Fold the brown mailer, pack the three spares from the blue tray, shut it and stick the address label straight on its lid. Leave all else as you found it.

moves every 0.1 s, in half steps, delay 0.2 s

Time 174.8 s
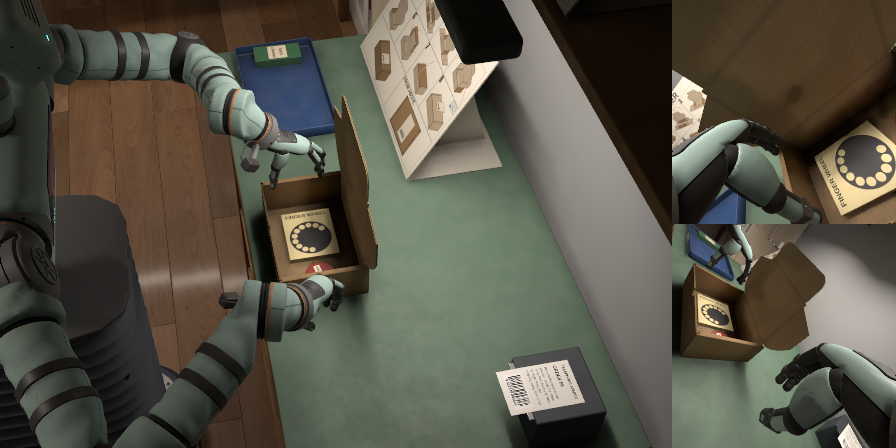C548 R489783454511598514562482576031t512517604i517561605m504561605e424755374 L477794540500600500407500464075t513505605i518417605m503417606e425772594

L474494600500506500500
L474494600502506500500
L474496600502504500500t500500501i500501500m500500499
L478500598500504500500t500504499i500497499m500496499e421492548
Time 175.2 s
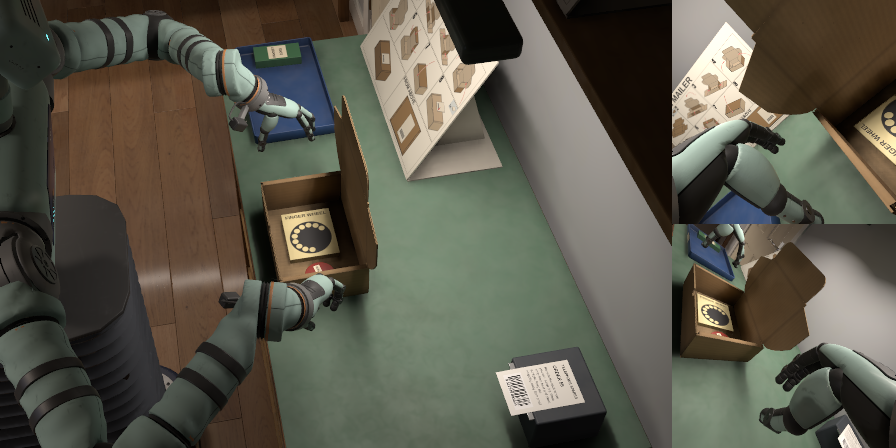C548 R489783454511598514562482576031t512517604i517561605m504561605e424755374 L472793562500600500405500468081t513508604i518413605m503413606e409772611

L484506599500506502500e422494538
L490510601502506502500
L492510602502504500500t500499501i499502501m500502501
L490512599500504500500t500503498i500497498m500497498
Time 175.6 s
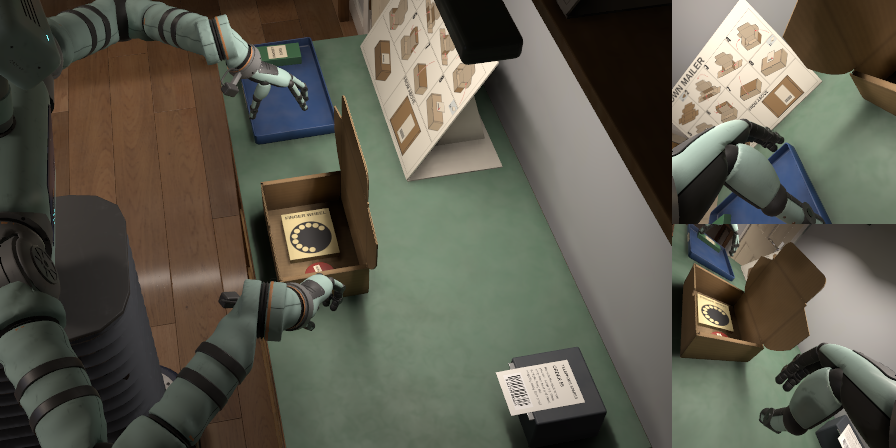C548 R489783455511598514562482576031t512517604i517561605m504561605e424756374 L468794584500600500404500472081t513511603i518410604m503410605e391769622

L490512599500506500500t500504497i500495497m500495497
L492512600502506498500t500504498i500495497m500495498e453496509
L492514600502506498500t501500500i500499500m500501501e463502504
L490514599502506500500t500503499i500497498m500497498e472500503
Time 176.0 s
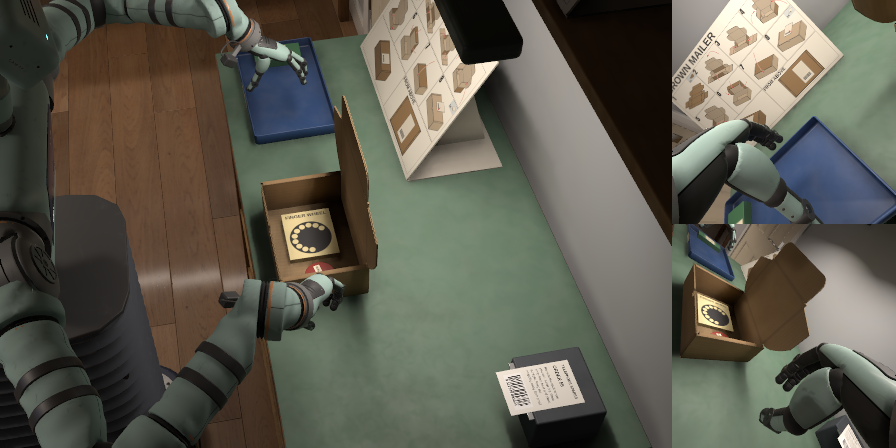C548 R489783455511598514562482576031t512517604i517561605m504561605e424756374 L467797607500600499403500476081t512515601i518407602m503407603e376765627

L490512599502504500500t500505497i500496497m500495497e482498502
L490512599502504500500t500505497e490502499
L490512599502506500500t500501499i500501501m500500501
L492514598500506500500t500503498i500497498m500497498
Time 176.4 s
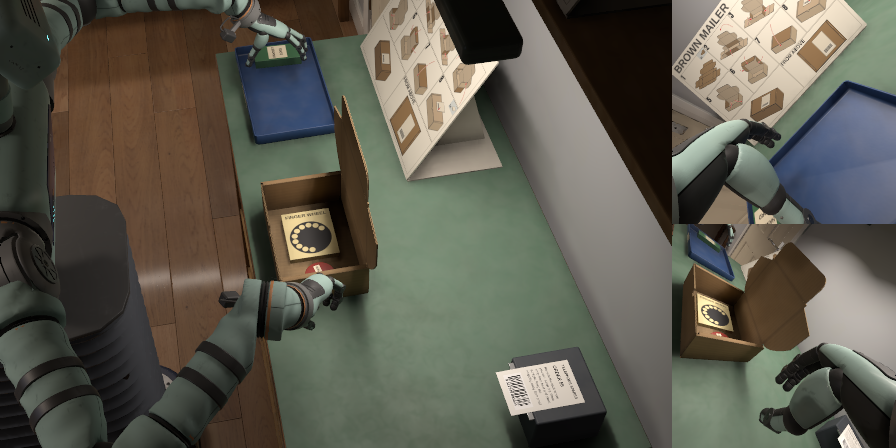C548 R489783455511598514562482576031t512517604i517561605m504561605e424756374 L465801629500600500402500480081t513518600i518404600m503403601e369765628

L492514596500506500500t498504497i500495497m500496497
L493508568
Lt500502498
L498496500
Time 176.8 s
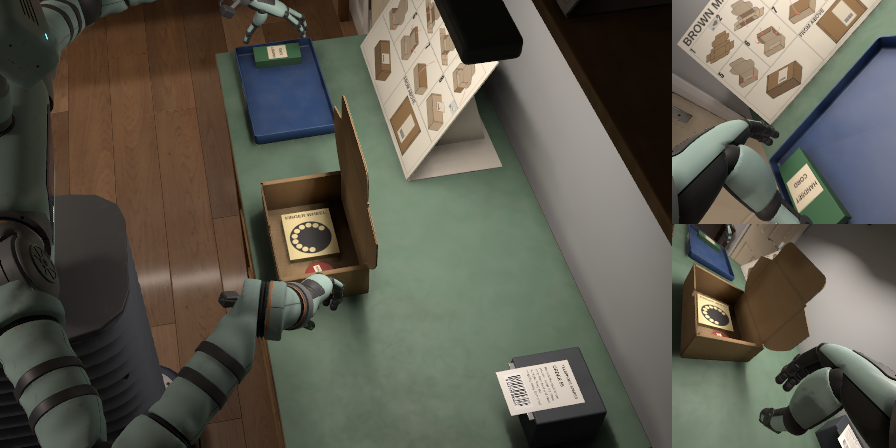C548 R489783455511598514562482576031t512517604i517561605m504561605e424756374 L464804651500600499401500485081t512522597i518400598m503399599e370766628

hold
hold
hold
L500498498
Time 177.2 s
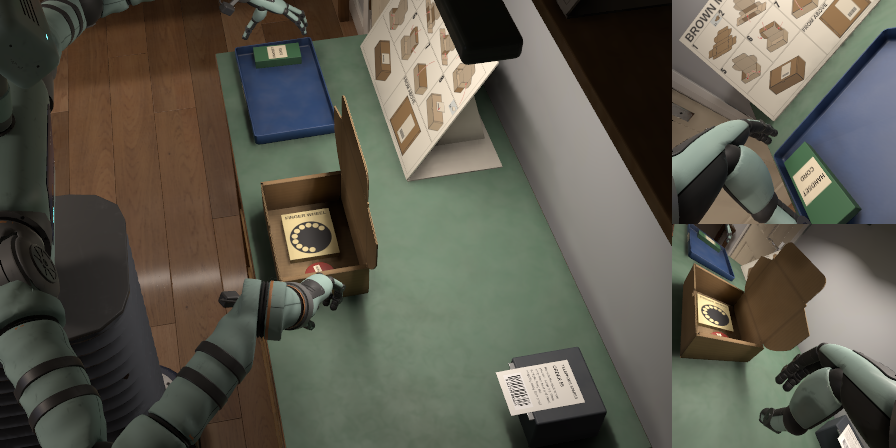C548 R489783455511598514562482576031t512517604i517561605m504561605e424756374 L463804652500600500401500485081t512523596i518398597m503398598e371766628

hold
L500496498
hold
L498496498
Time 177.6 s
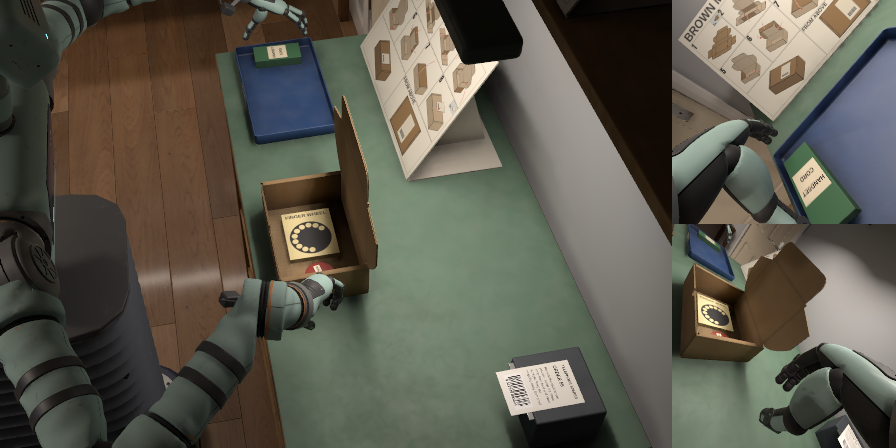C548 R489783455511598514562482576031t512517604i517561605m504561605e424756374 L464804652500600500401500485081t512523596i518398597m503398598e371766628

hold
L498506498
L498534500
L498554500
L498550500
L496532500t500497502i500505503m501504502
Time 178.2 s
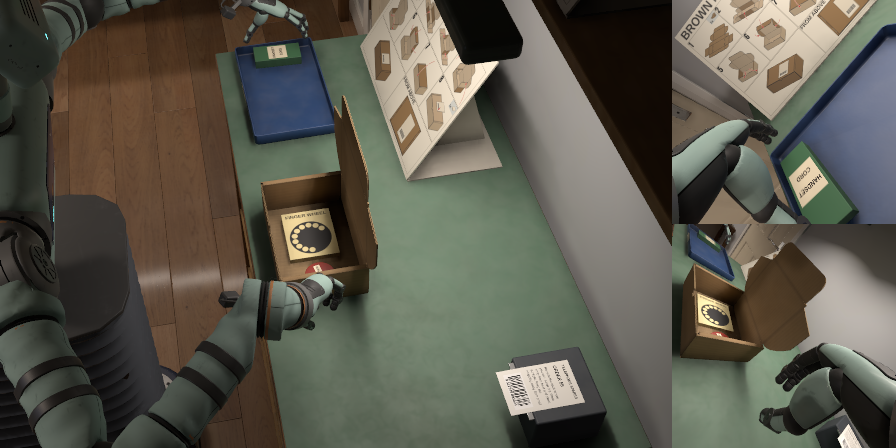C548 R489783455511598514562482576031t512517604i517561605m504561605e424756374 L464808652500600500401500485081t512523596i518398597m503398598e371768627

L496514498t500491506i500510507m501509506
L498502498t501489507i500513507m500512507
Lt501491505i500508504m500511505
Lt500498501i500505502m500501500
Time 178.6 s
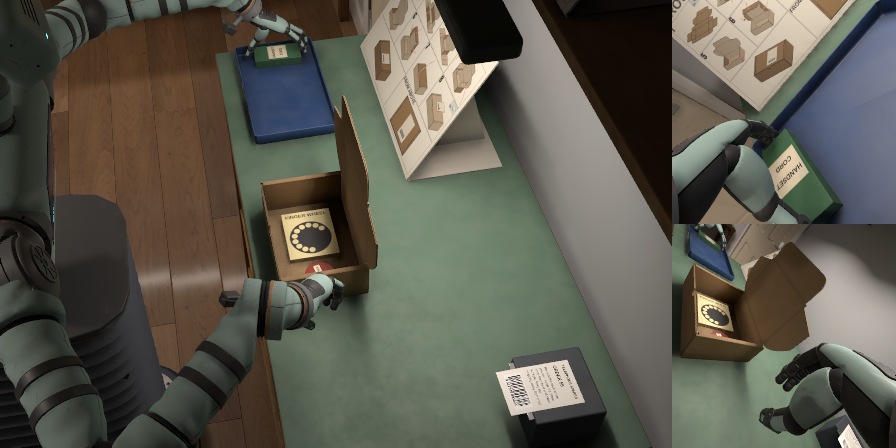C548 R489783455511598514562482576031t512517604i517561605m504561605e424756374 L464816652500600499401500485081t512520598i518402600m504402600e371772625

Lt500487505i500508503
Lt500481506i500510504m500500499
Lt500480506m500503501
Lt500486505i500507503m500501501
Lm500501500
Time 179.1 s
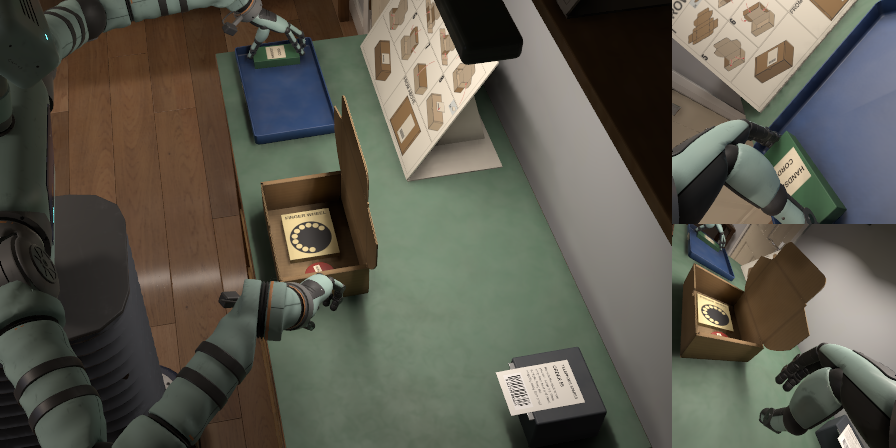C548 R489783455511598514562482576031t512517604i517561605m504561605e424756374 L464816652500600500401500484081t513517601i518407602m504407603e372772625

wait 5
L498496500
L498492500
L498482500
L498474498
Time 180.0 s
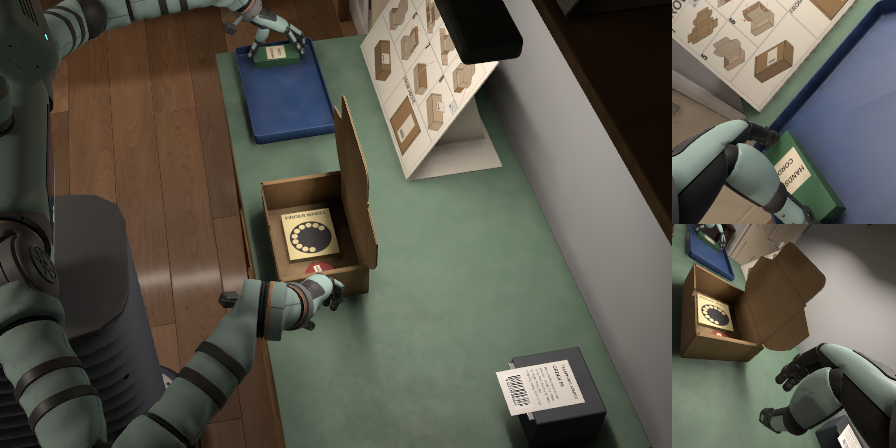C548 R489783455511598514562482576031t512517604i517561605m504561605e424756374 L464816652500600500401500484081t512517601i518406602m504407603e372772626

L498480498
Li499506502
Lt500496501i500504501m500502501
Lt500500499i500501500m500500501
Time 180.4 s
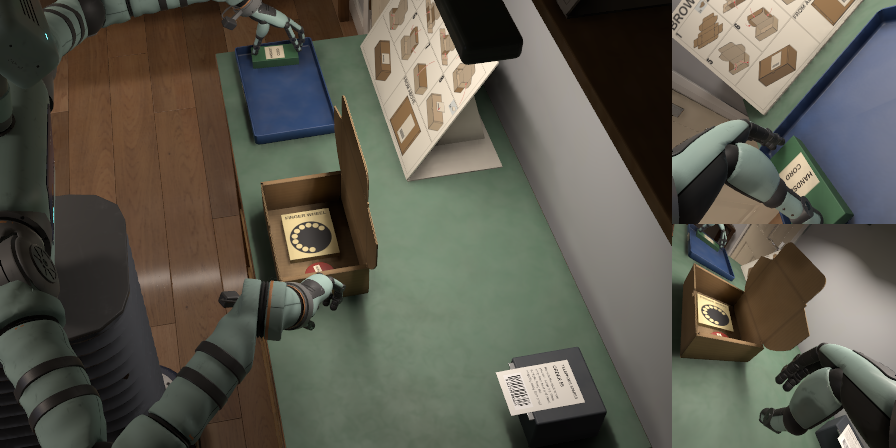C548 R489783455511598514562482576031t512517604i517561605m504561605e424755374 L464813652500600500401500485081t513505605i518413605m504408603e371770626

Li500501499m500505502
Lt500502499m500503501
Lt500501500i500501500m500504501
L496494498t500498500i500503500m500506500
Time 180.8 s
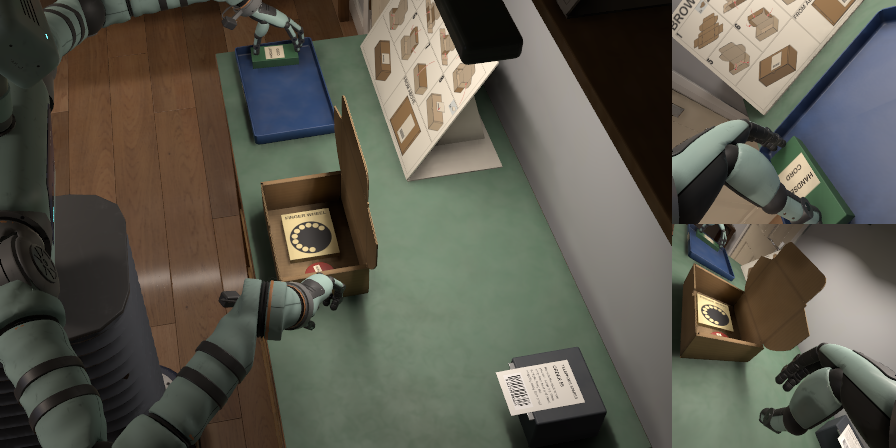C548 R489783455511598514562482576031t512517604i517561605m504561605e424756374 L464813652500600500401500485077t513504604i518417605m504411605e371770626

L494494499500502500500t500496500i500504500
L492492499t500495500i500505500m500505500
L492492497502502500500t500496500i500504500m500506500
L494498497t500499500i500501500m500501500
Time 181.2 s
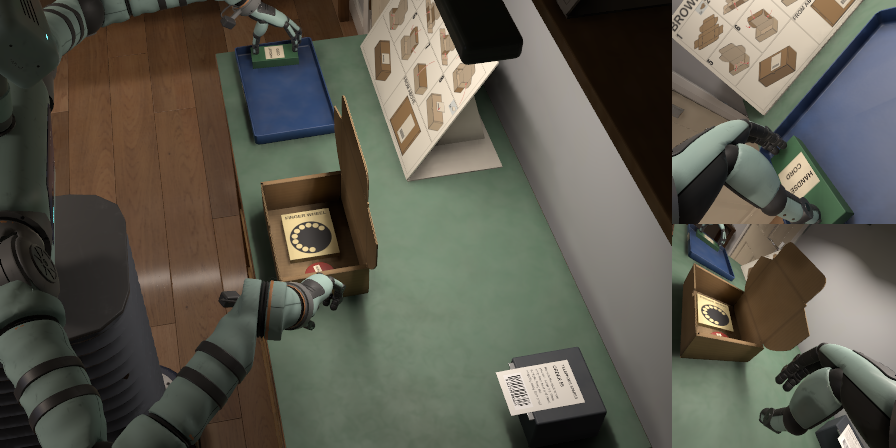C548 R489783455511598514562482576031t512517604i517561605m504561605e424756374 L463812652500600499401500485070t513502604i518420605m504417605e371770626

L496506500t500494500i500504500m500502500
L499506488t500499500i500501500
L503502472m500503500
L504502464i500499500m500503501
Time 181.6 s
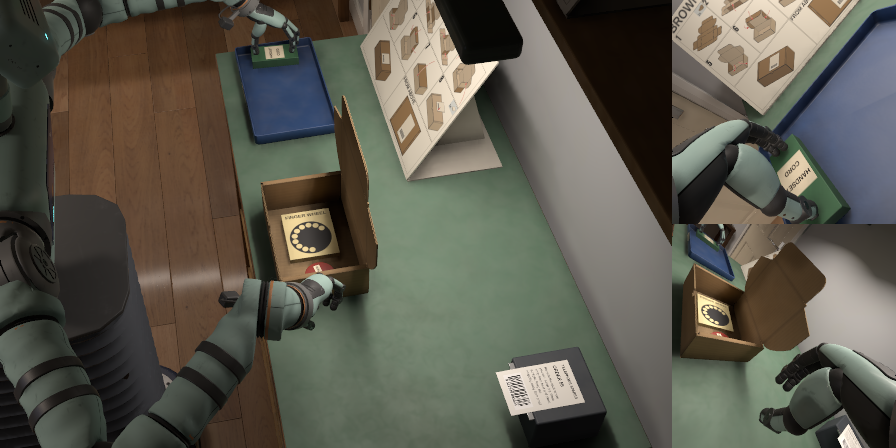C548 R489783455511598514562482576031t512517604i517561605m504561605e424756374 L463813651500600501401500486062t513497605i518424605m504420605e370770626

L506502462i500499500m500503501
L506502460498502500500
L506502460
L503502472
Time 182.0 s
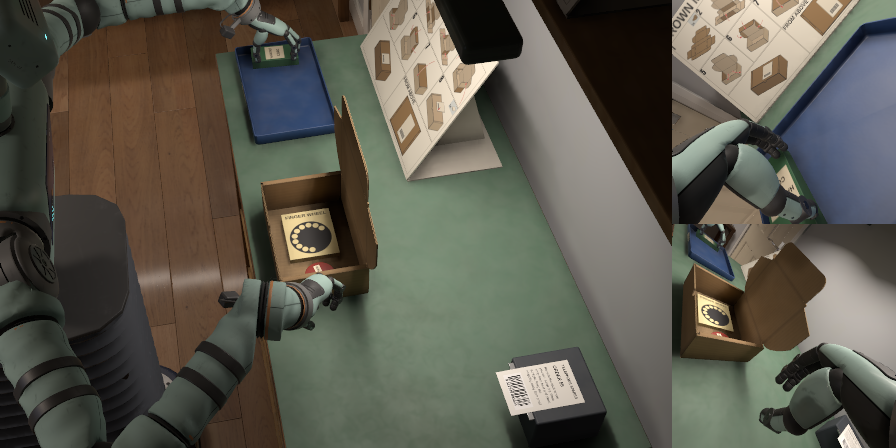C548 R489783455511598514562482576031t512517604i517561605m504561605e424756374 L464813644500600501401500486062t513498604i517423605m503424605e369770626

L499500488
L498498496m500499500
L498496498
hold
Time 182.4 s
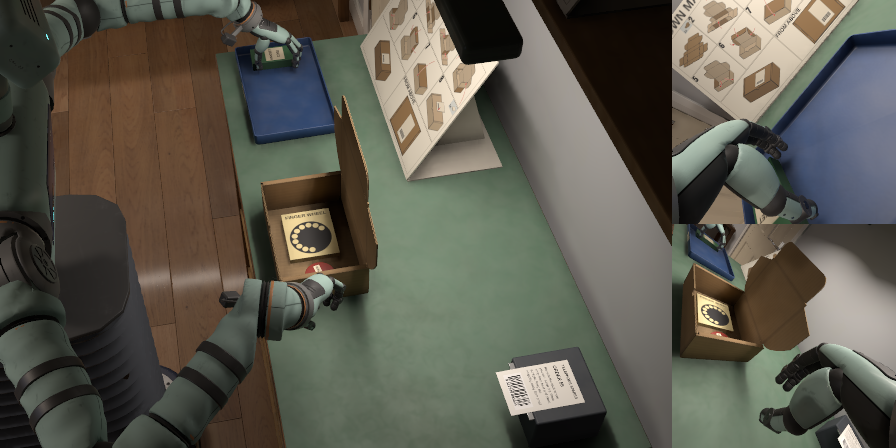C548 R489783455511598514562482576031t512517604i517561605m504561605e424756374 L465813639500600500401500487062t513498604i517423605m503424606e369771626

hold
L498492496500484500500
L501490492500466500500
L501488490500462500500
L501486490500462500500
L503486492502462500500
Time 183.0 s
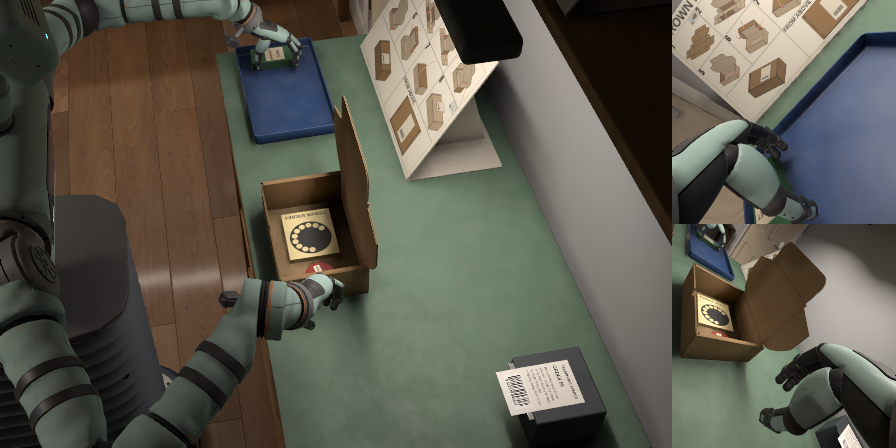C548 R489783455511598514562482576031t512517604i517561605m504561605e424756374 L465813639500600500403500474062t513498604i517423605m503423606e369770626

L503488492502462500500
L501490494500462500500
L498490498500462498500
L496492504500462500500
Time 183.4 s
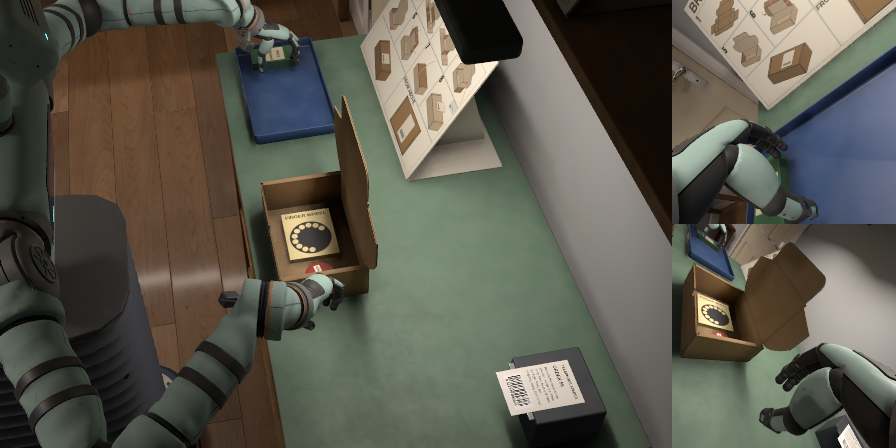C548 R489783455511598514562482576031t512517604i517561605m504561605e424756374 L466811637500600501415500447062t513498604i517423605m503423606e371771626

L493494505500464500500t500503500i500497500m500497500
L493496507500464500500
L493496509500462500500
L495494512500462500500
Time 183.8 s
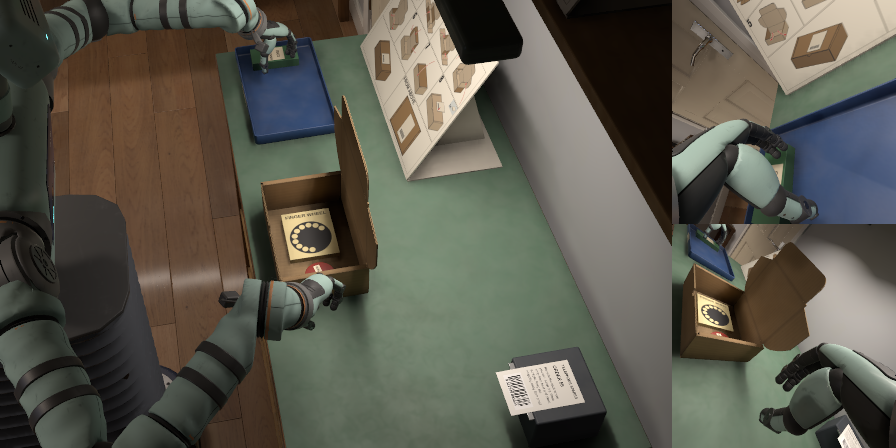C548 R489783455511598514562482576031t512517604i517561605m504561605e424756374 L465809638500600500433500425063t513499605i518423605m503423606e375772625

L495496512500462500500
L495496510500462500500
L495494512500462500500
L495496514502462500500
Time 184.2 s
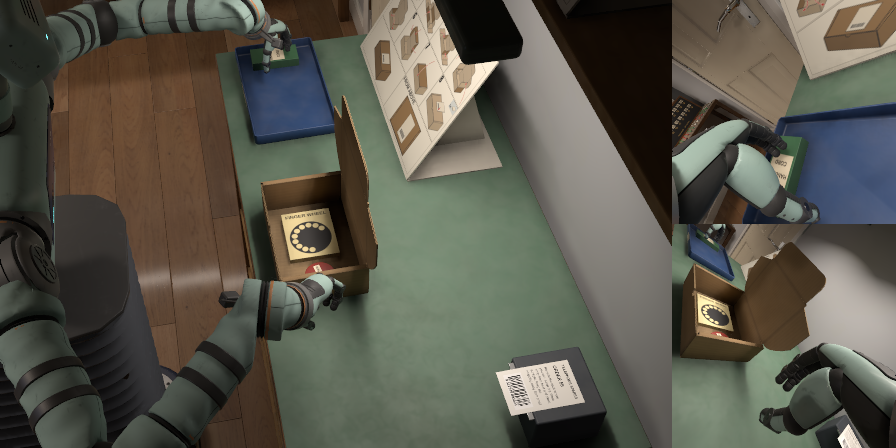C548 R489783455511598514562482576031t512517604i517561605m504561605e424755374 L464809640500600500458500409068t513501604i518421605m503421606e379774623

L497496514502462500500
L497496514500462500500
L496494516500462500500t500502500i500498500m500498500
L496494518502464500500
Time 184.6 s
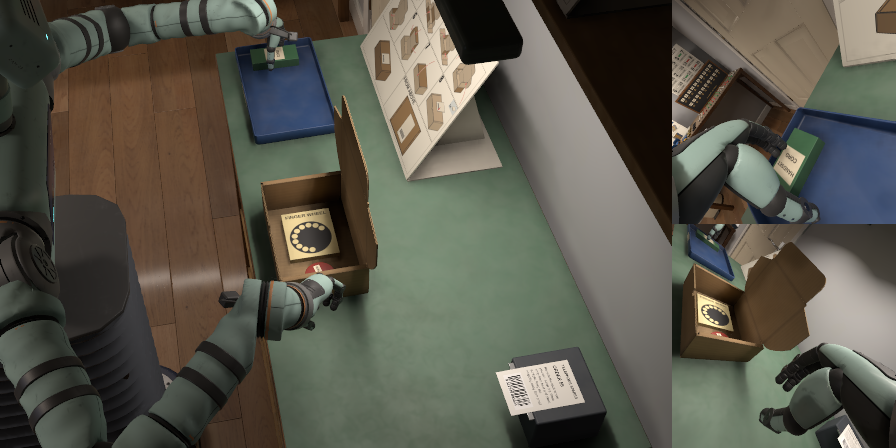C548 R489783455511598514562482576031t512517604i517561605m504561605e424755374 L464809643500600500486500401068t513501604i518421605m503421606e386776621

L496496516502466500500
L497496510500478500500
hold
hold
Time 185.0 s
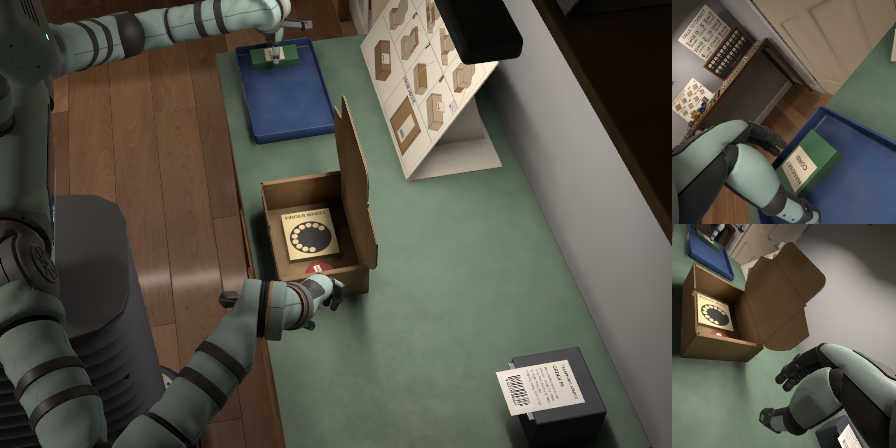C548 R489783455511598514562482576031t512517604i517561605m504561605e424755374 L463808647500600500514500401071t512503604i518419605m503419606e392777617

hold
hold
L498514500
L498530500
L496530500
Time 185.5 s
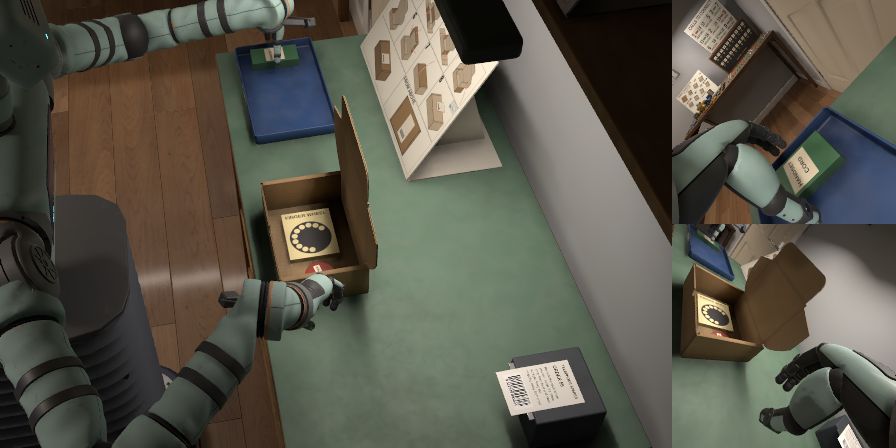C548 R489783455511598514562482576031t512517604i517561605m504561605e424755374 L463808647500600500517500402072t512503604i518419605m503419606e393777617

L496522500t500497500i500503500m500502500
L498514498t500495500i500501500m501500500
L498508498t500493500m500498500
L498506498t500489500
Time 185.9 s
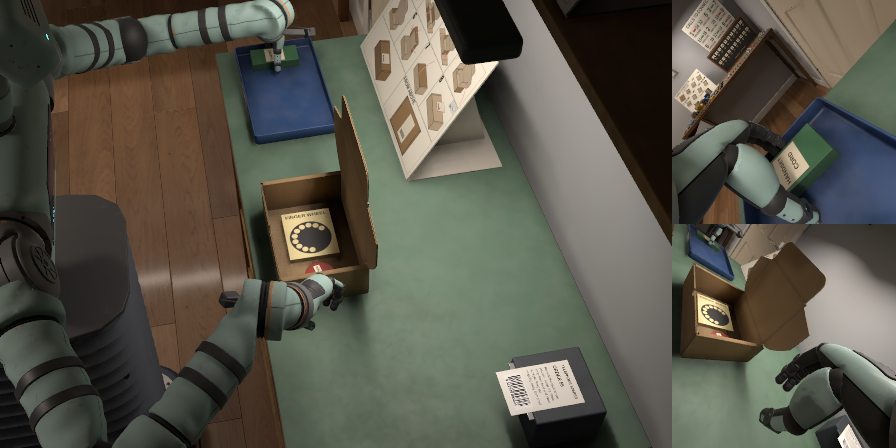C548 R489783455511598514562482576031t512517604i517561605m504561605e424755374 L463815648500600500517500402070t513502604i518419605m503420605e393779616

L498510498t500488500
Lt500489500
Lt500499500i500504500m500503500
Lt500497499i500508500m500506500
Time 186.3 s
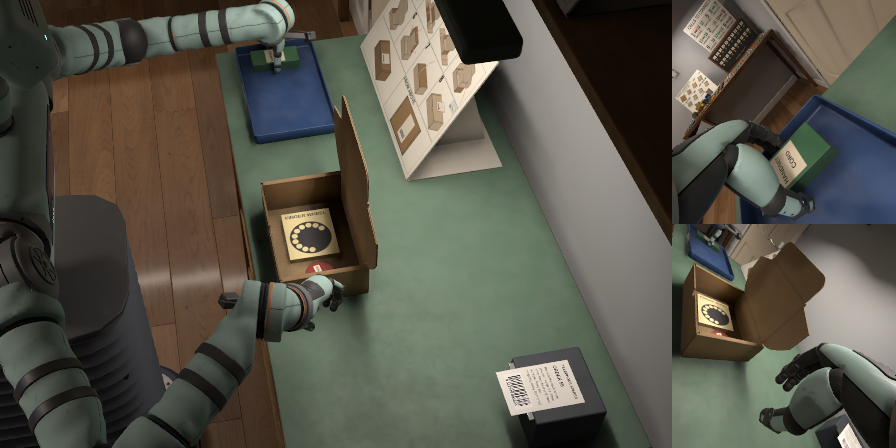C548 R489783454511598514562482576031t512517604i517561605m504561605e424756374 L463816647500600501517501402060t513491605i518419605m503418605e393780616

Lt501492499i500511500m500509500
Lt501489498i500511500m500507500
Lt501488498i500510500m500507500
Li500510500
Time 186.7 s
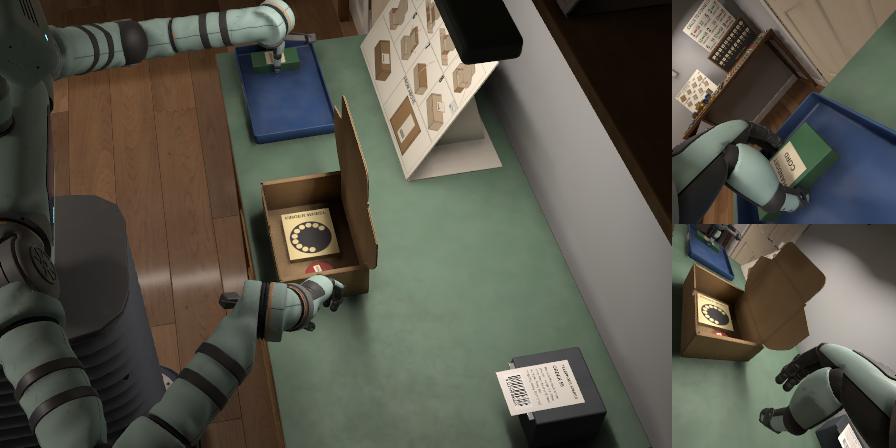C548 R489783454511598514562482576031t512517604i517561605m504561605e424756374 L463817647499600501517501402048t513486604i518426605m503423605e393780616

Lt500488498i500510500m500505500
L498492500
L500472500
L500450496t501487498
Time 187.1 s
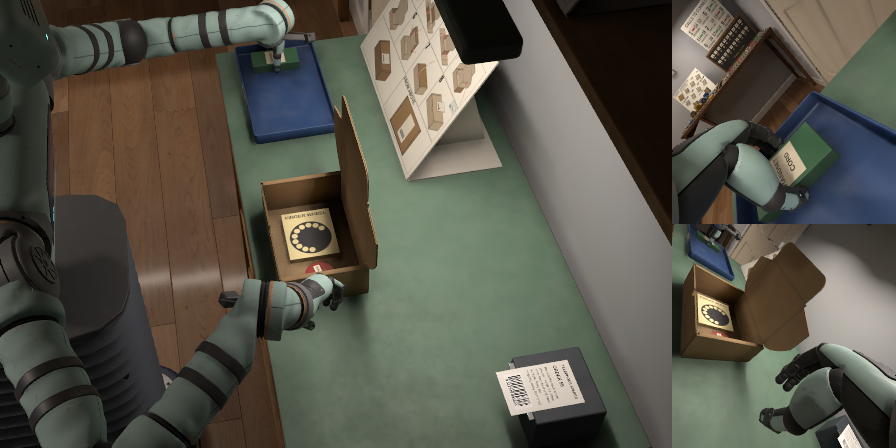C548 R489783455511598514562482576031t512517604i517561605m504561605e424755374 L463817647500600500517500402045t513485604i518428605m503427605e392780616

L500440480500506500500
L500440460500514500500
L503454434500524500500
L505470410500530500500
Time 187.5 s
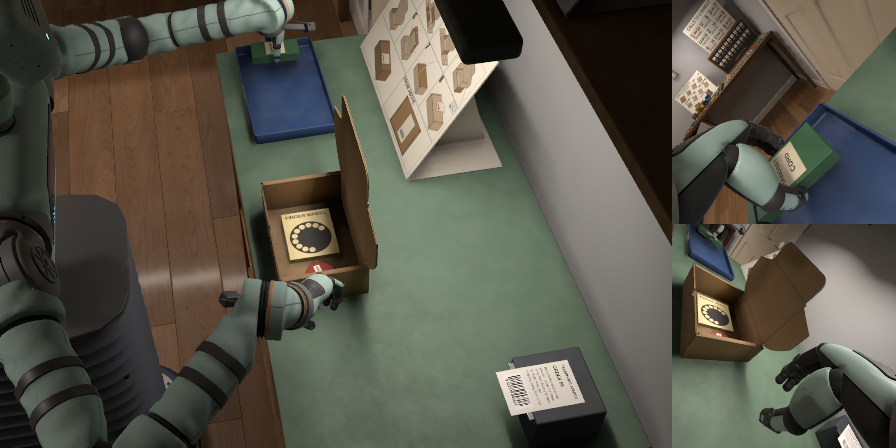C548 R489783455511598514562482576031t512517604i517561605m504561605e424755374 L464809645500600500515500401045t512485604i518428605m503427605e393779616

L506480400500534500500e504520484
L506482398500536500500e504502496
L506480398500536500500e507476513
L506480398498536502500e514452523
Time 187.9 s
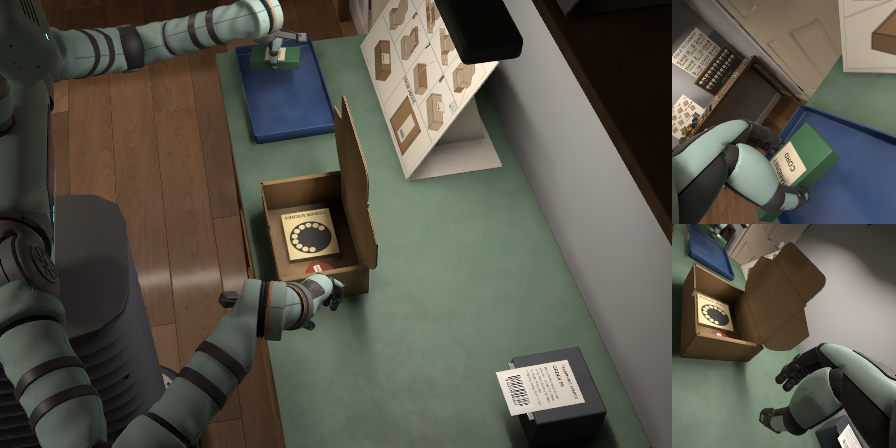C548 R489783455511598514562482576031t512517604i517561605m504561605e424755374 L465801628500600501494501400045t512485604i518428605m503427605e393783614

L506482398498536502500e524442524
L506482398498534502500e530442517
L506482398498534502500e537444508
L506480398498536500500e542446500
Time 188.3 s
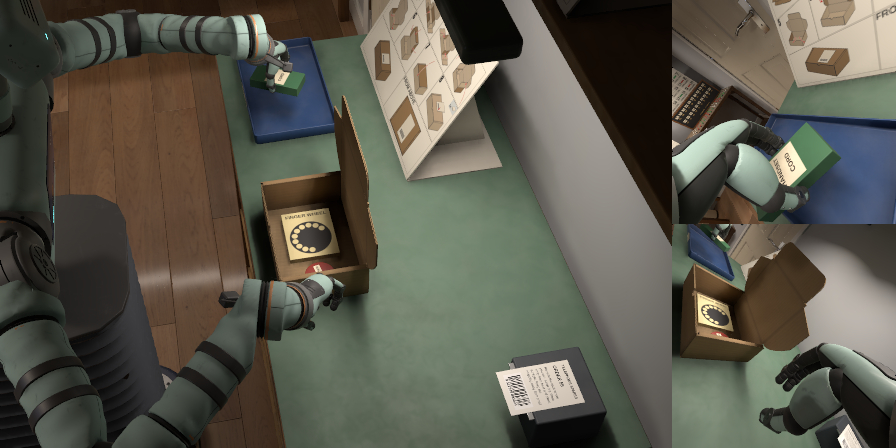C548 R489783455511598514562482576031t512517604i517561605m504561605e424755374 L467798605500600501467501406045t512485604i518428605m503427605e395774618

L506482398496536500500e547452493
L508484400496536502500e552468481
L514488403498536502500e552498467
L518492403498536500500e549520455
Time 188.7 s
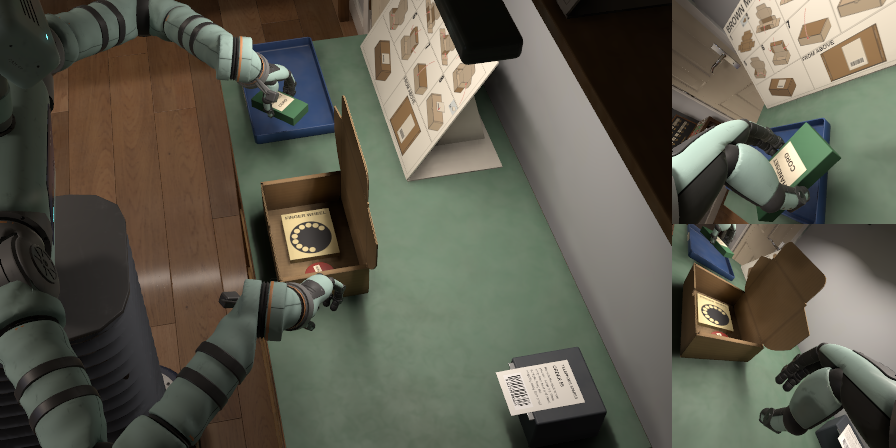C548 R489783454511598514562482576031t512517604i517561605m504561605e424755374 L468794583500600501443501418045t512485604i518428605m503427605e405762618

L522496406498536500500e545530448
L523500408498536500500t502487498i499509499e544534444
L525500408498536500500e540532442
L525500408500536500500e536530439
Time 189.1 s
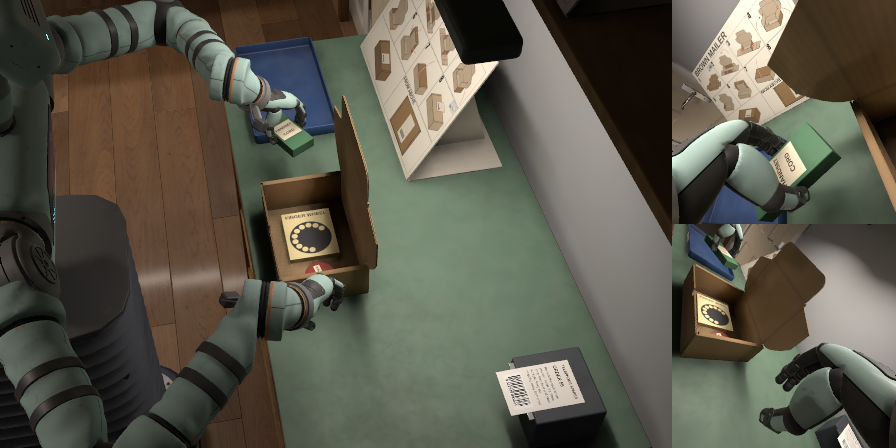C548 R489783454511598514562482576031t512517604i517561605m504561605e424755374 L472793562500600501423500436045t512485604i518428605m503427605e415764609

L523498408500536498500
L523500408498536498500
L525500410498534500500
L523500416498532500500
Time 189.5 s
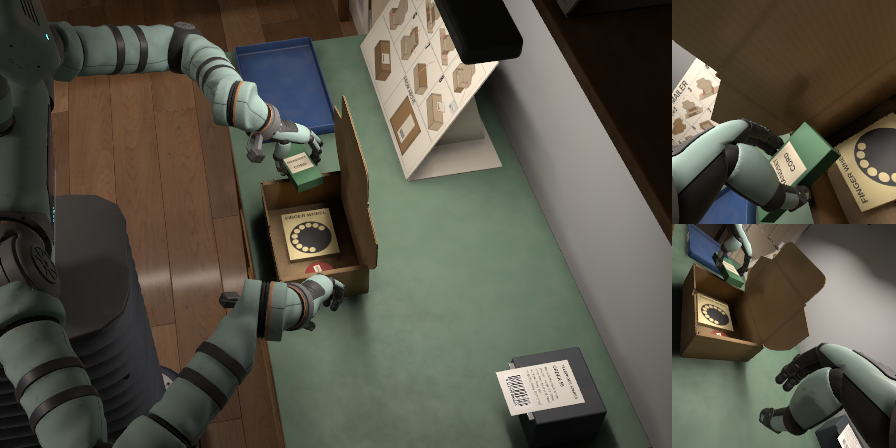C548 R489783454511598514562482576031t512517604i517561605m504561605e424755374 L478794541499600501408500460045t513485604i517428605m503427605e424770596

L513498449498520498500
L504498484498508498500
L498496502
hold
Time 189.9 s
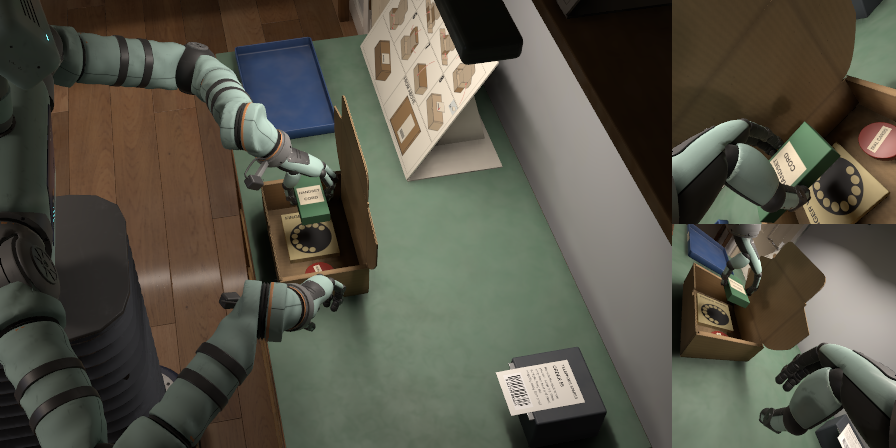C548 R489783454511598514562482576031t512517604i517561605m504561605e424755374 L483795524499600501402500481045t513485604i517428605m503427605e429771585

hold
hold
L498498502
L496498504
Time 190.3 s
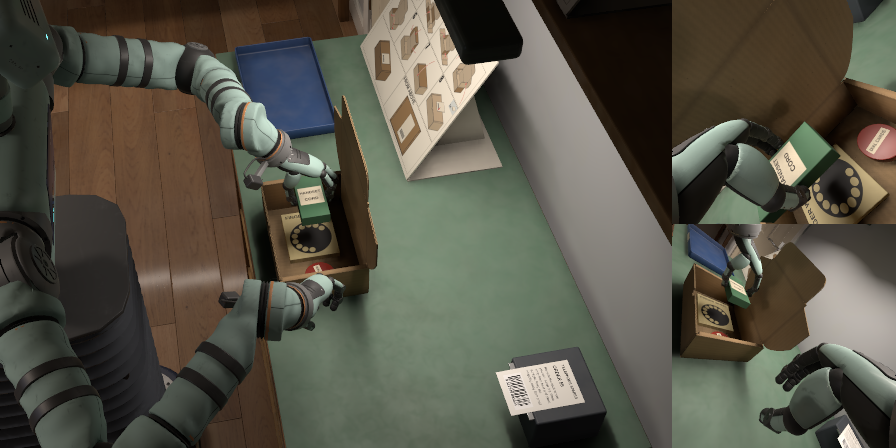C548 R489783454511598514562482576031t512517604i517561605m504561605e424755374 L483794524500600500402500482045t513485604i517428605m503427605e429771585

hold
hold
hold
L498530502
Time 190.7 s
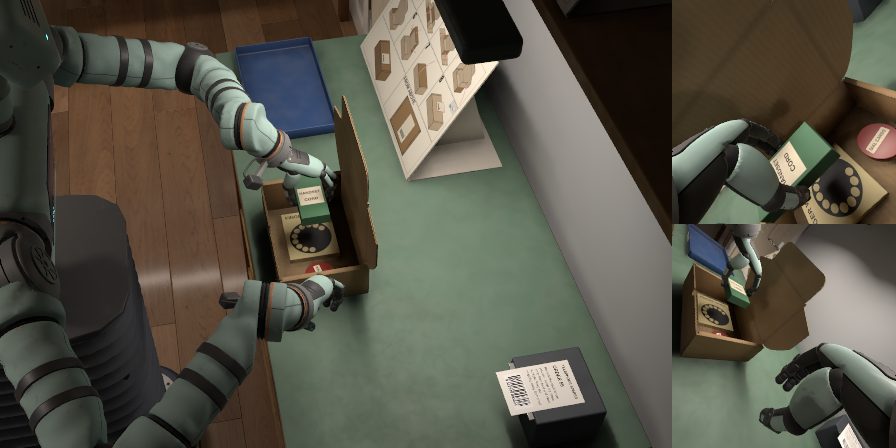C548 R489783454511598514562482576031t512517604i517561605m504561605e424755374 L483795524500600500402500482045t513485604i517428605m503427605e429772585

L498564502
L496572502
L496564502t500487498i500509500
L496548502
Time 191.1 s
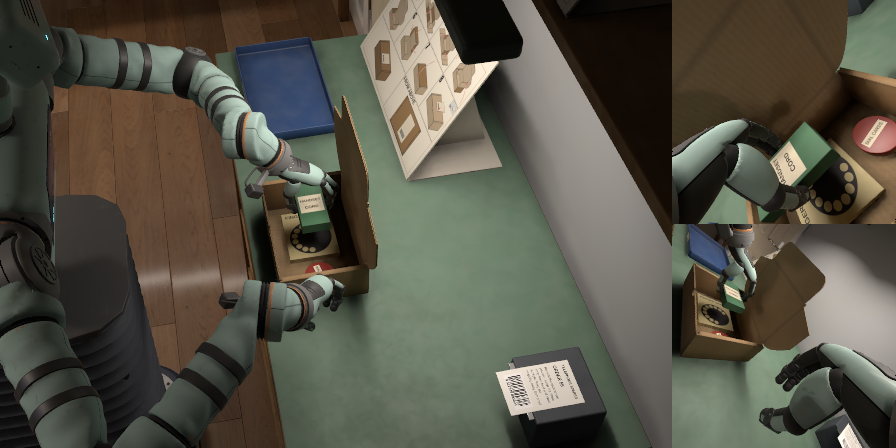C548 R489783454511598514562482576031t512517604i517561605m504561605e424755374 L483802525500600500402500481045t513485604i517428605m503427605e427775585

L498532502t500490498i500507500m500503499
L498516500t500497500i500502500m500501500
L498506500t500501500i500499500m500499500
L498500502t500501500i500499500m500499500
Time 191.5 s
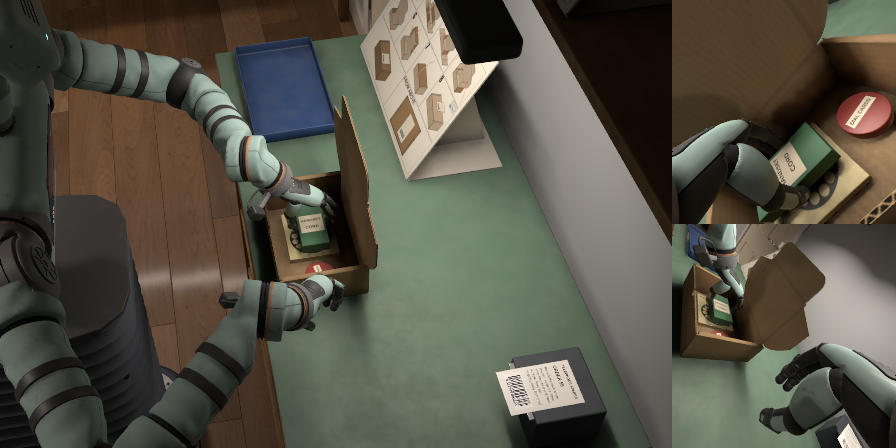C548 R489783454511598514562482576031t512517604i517561605m504561605e424755374 L483814525500600500402500481045t513485604i518428605m503427605e424781585

Lt501501500i500498500m500498500
Lt501502500i500498500m500497500
Lt500507500i500495500m500494500
Lt500511500
